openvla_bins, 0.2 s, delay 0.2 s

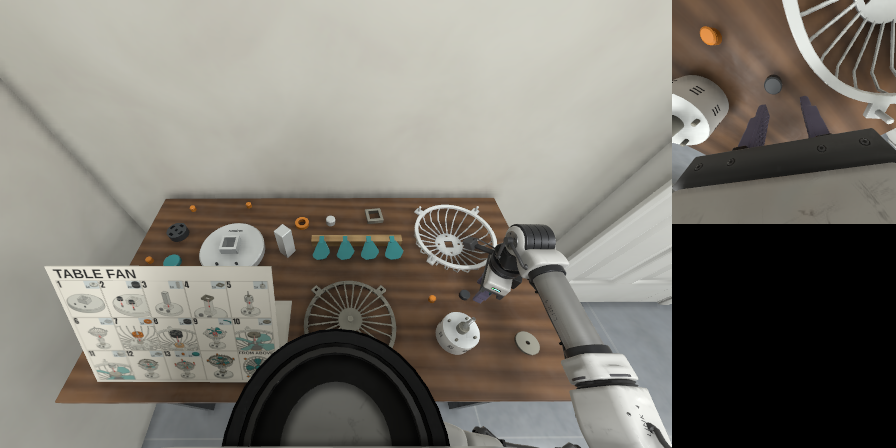R 379 172 694, 0 62 78, 50 -68 54, 44. Base. Head 0 52. Camera 699, 0 -62 -78

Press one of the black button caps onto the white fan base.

119 131 133 128 128 128 103 128 128 128 128 128
